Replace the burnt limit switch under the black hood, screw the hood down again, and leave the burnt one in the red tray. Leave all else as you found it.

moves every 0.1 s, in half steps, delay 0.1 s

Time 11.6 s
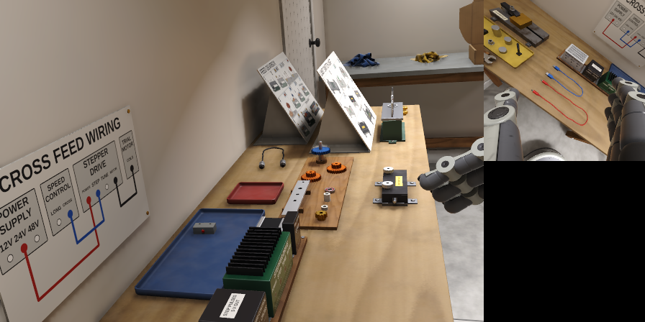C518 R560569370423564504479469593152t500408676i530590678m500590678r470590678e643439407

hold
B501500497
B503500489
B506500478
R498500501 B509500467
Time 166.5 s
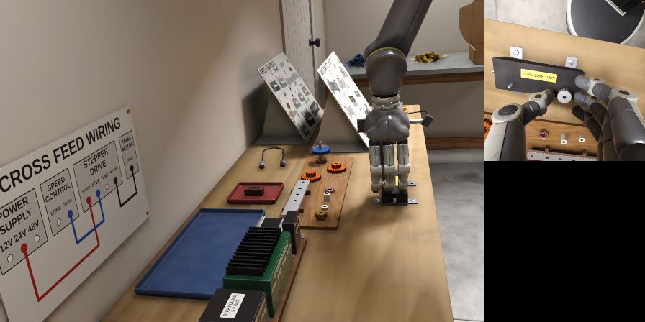C518 R578617537500600500502500400033t500471676i530526678m500527678r470526678e628464530

R501502498500398500500e528518520
R500500500500400500500e537522525
R500500500500402500500e553536533
R500500500500428500500e550536530
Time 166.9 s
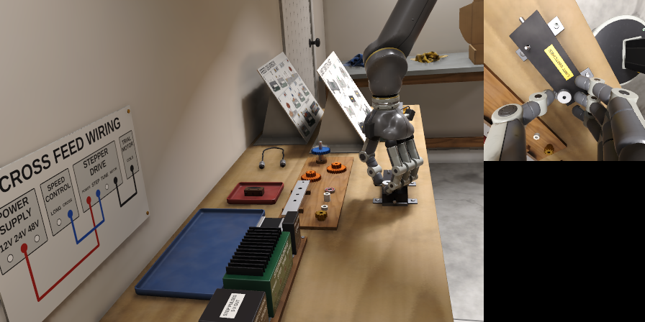C518 R578617537500600500572500431033t500471676i530526678m500527678r470526678e637469536

R500500500500470500500
hold
R498500499500500500500
hold
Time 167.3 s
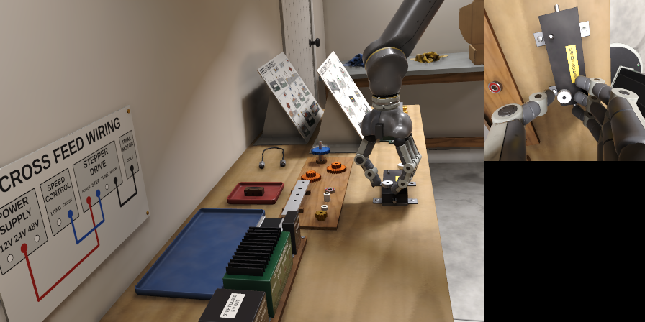C518 R577617537500600500586500449033t500471676i530526678m500527678r470526678e640471538

Rt500501500i500499500m500498500
R500500500500502500500t500505500i500495500m500494500r500496500
R499500498500504500500
R500500500500508500500t500505500i500495500m500494500r500496500
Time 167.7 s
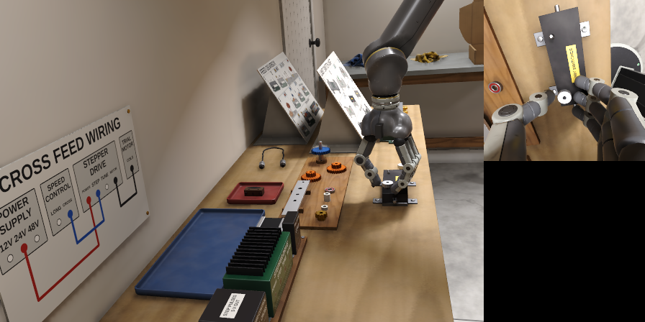C518 R577617537500600500586500448027t500473676i530524678m500524679r470524678e640471538

R500500500500512500500t500505500i500495500m500499499r500496500
R500500500500518500500t500501500r500496500
R500500500500524500500t500501500i500499500m500497499r500501500
R500500500500540500500t500505498i500499499m500494499r500499499
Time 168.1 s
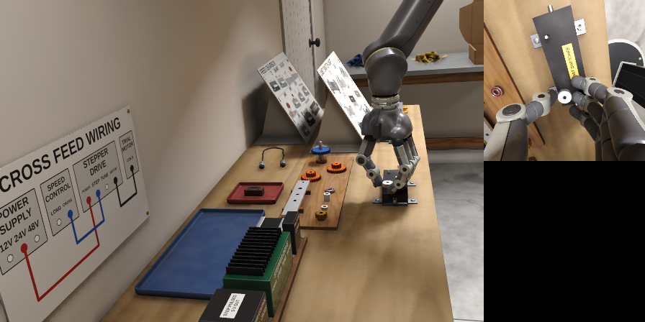C518 R577617537500600500579500439024t500476676i530519678m500523678r470520678e639471537

R500500500500560500500t500510496i500497498m500492498r500498498e499498498
R500500500500580500500t500512496i500496498m500492498r500496499e476480483
R502500499500596500500t500510496e438456460
R501498498500602500500m500491498e433456457
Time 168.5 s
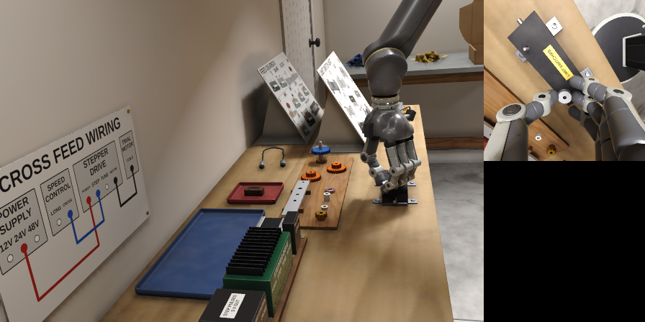C518 R577617537500600500539500408020t500478675i530516676m500522678r470518676e632466533

R501498498500604500500t500510497i500498500r500498500
R501498498500604500500
R501500498500606500500m500490497
R499500498500608500500i500499500m500489497r500499500
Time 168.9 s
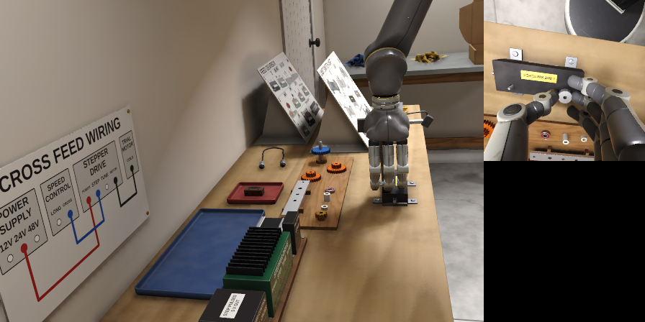C518 R578617537500600500461500408020t500479675i530514676m500522679r470516676e624461527

R499498498500608500500i500499500
R498500499500606500500
R498500499500606500500
R498500499500608500500
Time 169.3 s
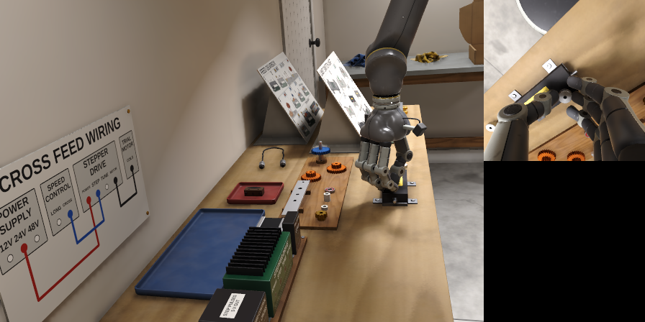C518 R578617537500600500406500467020t500479676i530513676m500522679r470515676e617459522

R498500499500608500500
R498498499500608500500
R498500501500606500500
R498500501500606500500
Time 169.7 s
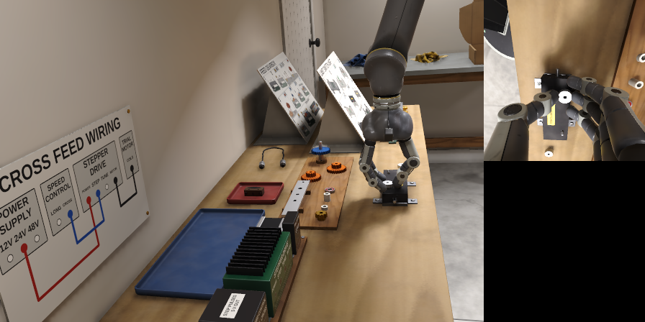C518 R578617537500600500412500547020t500478676i530513676m500522679r470515676e610457516

R498498501500608500500
R498500501500608500500t500511496r500499500
R499500502500608500500
R499500502500608500500e476500481
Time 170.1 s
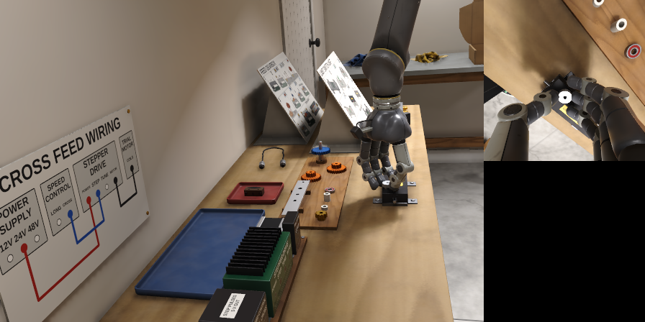C518 R578617537499600500475500597020t500478676i530513676m500522679r470515676e604456511

R499500502500608500500
R499500502500606500500
R499500502500606500500
R501500502498608499500
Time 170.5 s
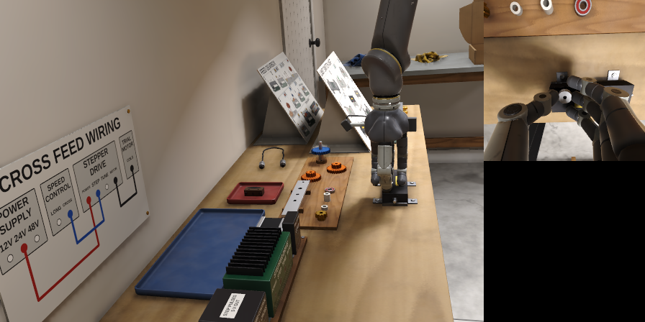C518 R577617537500600500554500584020t500479676i530513676m500522679r470514676e598456506

R501500502498608499500
R501500502501608498500
R502500501501608498500
R502500501500606500500e473506476
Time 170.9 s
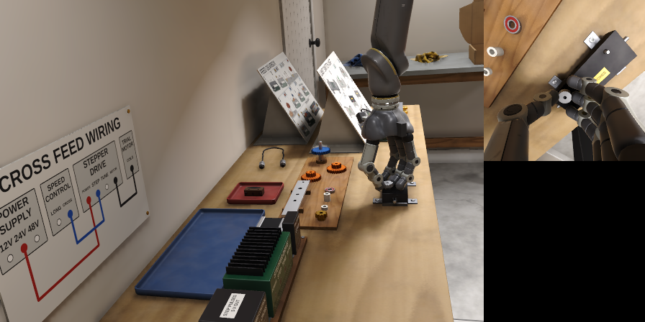C518 R577617537500600500599500516020t500479676i530513676m500522679r470514676e590457500

R502500501500606500500
R502500501500606500500
R502500499500606500500
R502500499500608500500e465512468
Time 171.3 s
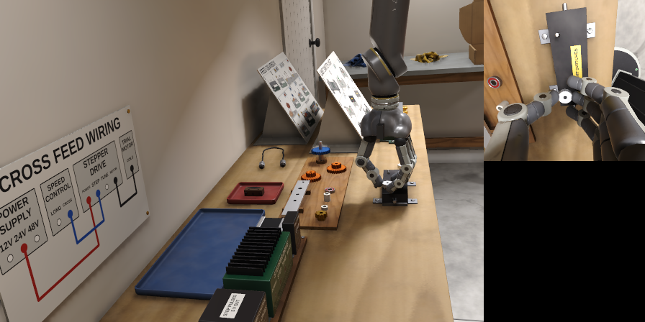C518 R577617537500600500579500438020t500479676i530513676m500522679r470514676e583460494

R502500499501608498500
R501500498501582498500
R501500498500538500500
hold
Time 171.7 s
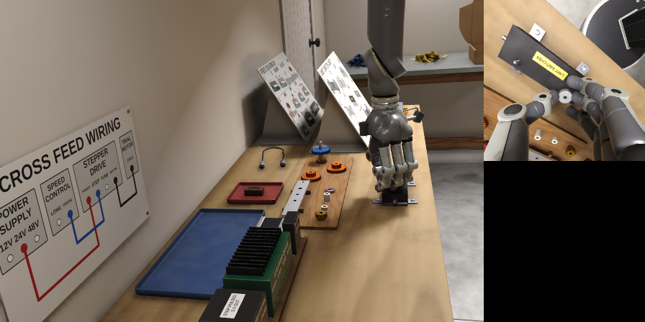C518 R577617537500600500522500402020t500479676i530513676m500522679r470514676e577463488

hold
R501500498502496501500t500508497m500491497
R501500498502492501500t500503499m500497499
R501500498500484500500t500499500i500501500m500501500r500501500
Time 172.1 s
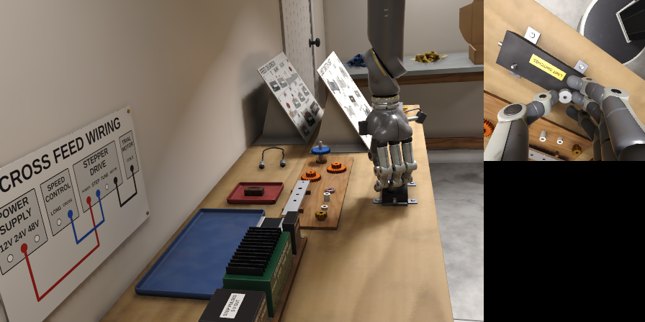C518 R577617537500600500522500403020t500479676i530513676m500522679r470514676e578462488

R501500498500474500500t500498500i500503500m500502500r500503500
R500500500500446500500t500497500i500504500m500504500r500504500e521488520
R500500500500420500500t500496500i500505500m500505500r500505500
R500500500500404500500t500495500i500509501m500505500r500508501
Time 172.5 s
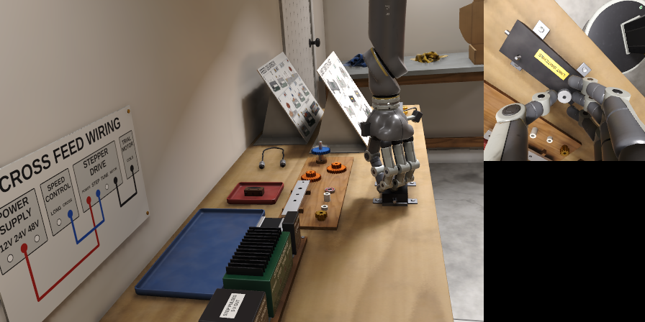C518 R577617537500600500552500415026t500475676i530516676m500525679r470517676e582460492

R500500500500396500500i500509501r500507501
R500500500500394500500t500498499i500507501m500502499r500506501
R500498500500392500500i500504501e540488534
R500498500500392500500m500499500
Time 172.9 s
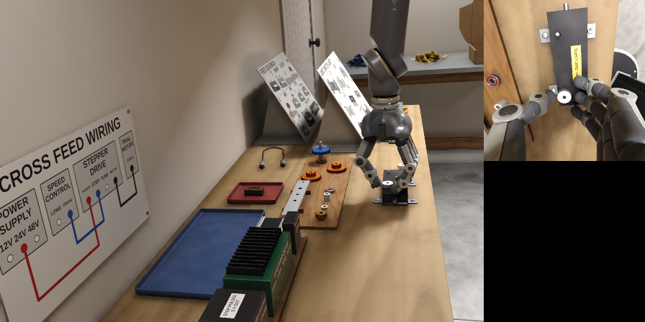C518 R577617537501600500597499478034t500471676i530525677m500528678r470525677e589458499

R499500502499394502500
R500500500499394502500m500498500
R500500500500394500500t500500501
R500500500500394500500
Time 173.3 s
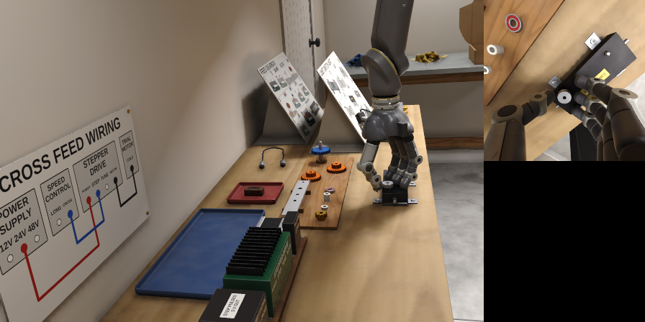C518 R578617537500600500582500557033t500471675i530526678m500527678r470526678e596456505

R500500500500394500500
R502500501500394500500
R502500501498394499500
R500500500498394499500
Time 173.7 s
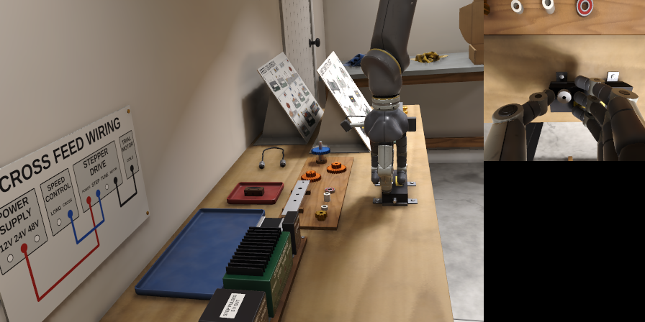C518 R578617537500600500513500599032t500471676i530526678m500527678r470526678e602456510

R500500500500394500500
R500500500500394500500
R500498500500394500500
R500500500500394500500e538506529
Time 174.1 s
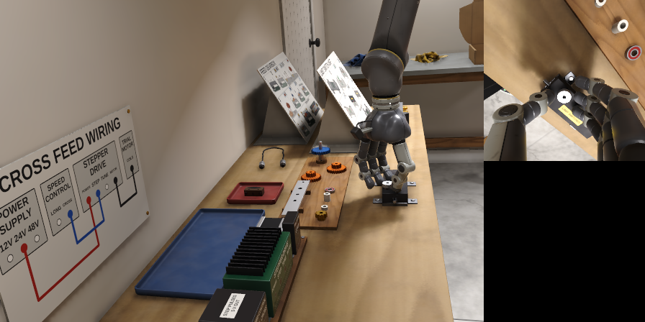C518 R577617537500600500436500577032t500471676i530526678m500527678r470526678e608457515

R500500500498392499500
R500500500498392499500
R500500500500394500500
R500500500500394500500
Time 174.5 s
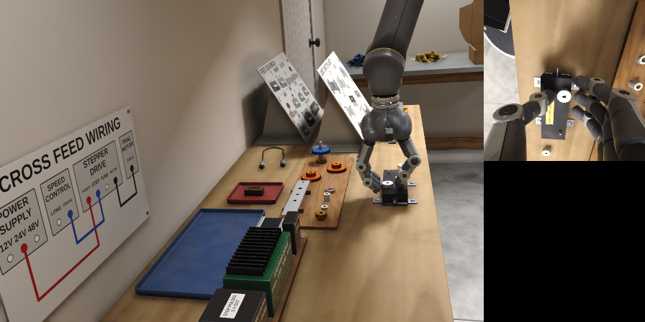C518 R577617537500600500400500505032t500471676i530526678m500527678r470526678e616458521

R500500500500394500500
R502500501500394500500
R500500500500394500500
R500500500500392500500
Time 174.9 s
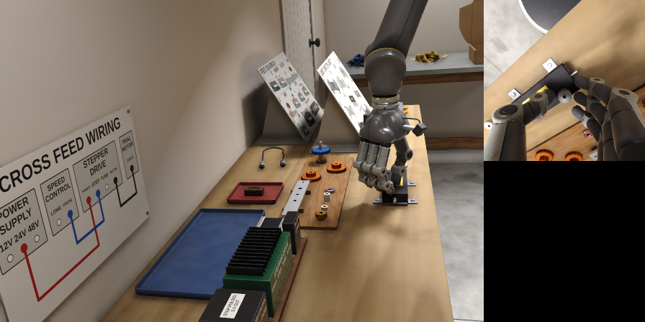C518 R578617537500600500429500430032t500471676i530526678m500527678r470526678e622461526

R500500500500394500500
R500500500500396500500
R500500500500398500500
R500500500500400500500
